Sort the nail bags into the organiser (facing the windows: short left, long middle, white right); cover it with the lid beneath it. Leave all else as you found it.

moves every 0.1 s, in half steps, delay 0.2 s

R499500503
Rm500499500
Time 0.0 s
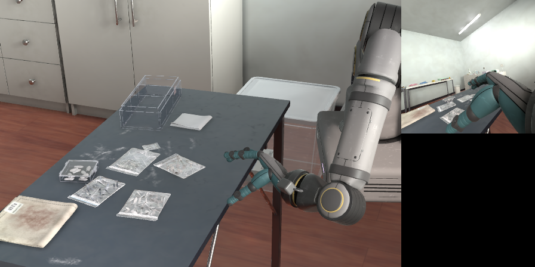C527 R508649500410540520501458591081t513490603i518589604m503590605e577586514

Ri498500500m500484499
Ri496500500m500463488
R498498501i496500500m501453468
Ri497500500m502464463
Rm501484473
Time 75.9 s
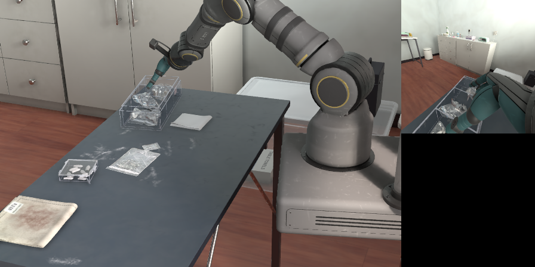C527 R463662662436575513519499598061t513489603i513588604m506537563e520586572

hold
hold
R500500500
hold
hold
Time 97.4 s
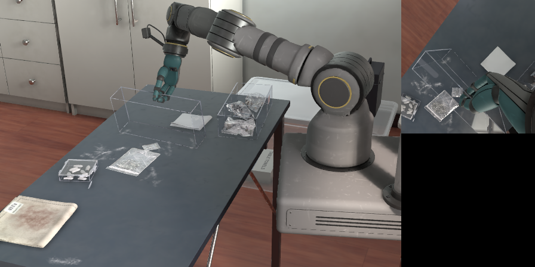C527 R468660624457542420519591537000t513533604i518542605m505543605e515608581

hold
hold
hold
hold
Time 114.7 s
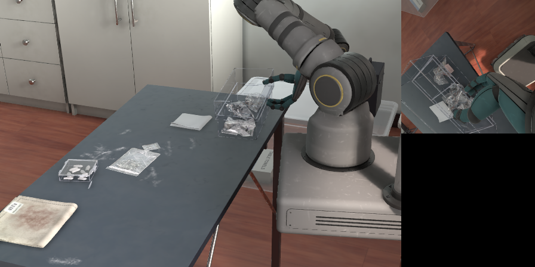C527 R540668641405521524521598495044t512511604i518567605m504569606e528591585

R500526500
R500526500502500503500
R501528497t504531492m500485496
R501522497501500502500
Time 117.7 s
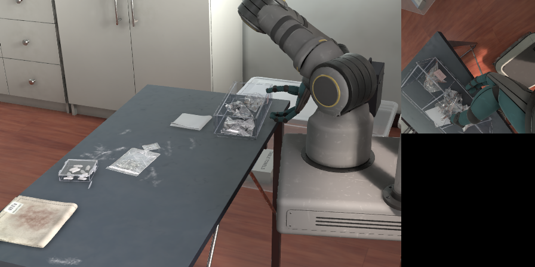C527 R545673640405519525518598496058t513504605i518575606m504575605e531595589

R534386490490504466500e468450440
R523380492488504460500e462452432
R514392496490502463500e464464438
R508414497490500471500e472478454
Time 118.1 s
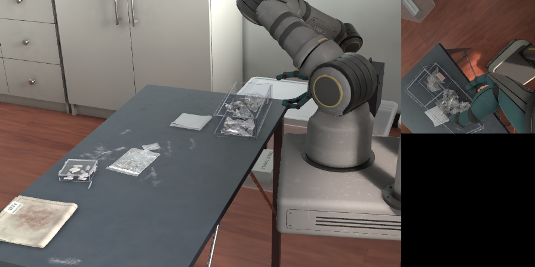C527 R551660638409531526530595492058t513504605i518575606m504575605e527587581

R503446498495500482500
R502472499
hold
hold
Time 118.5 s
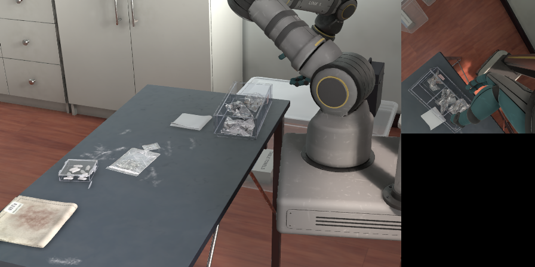C527 R552648638415546525544589487058t513504605i518575606m504575605e523585575

hold
hold
hold
hold
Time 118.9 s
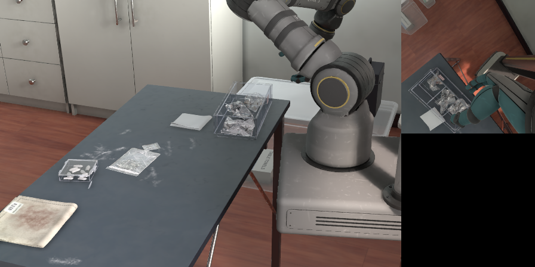C527 R553647638415547525545588487058t513504605i518575606m504575605e523584575

hold
hold
hold
hold
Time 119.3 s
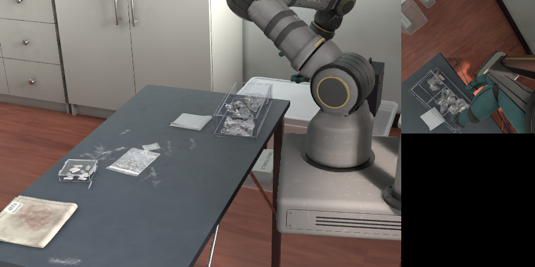C527 R552647638415547525545588487058t513504605i518575606m504575605e523584575

hold
hold
hold
hold
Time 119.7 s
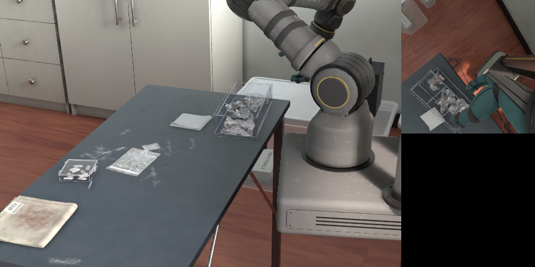C527 R552647638415547525545588487058t513504605i518575606m504575605e523584575

done
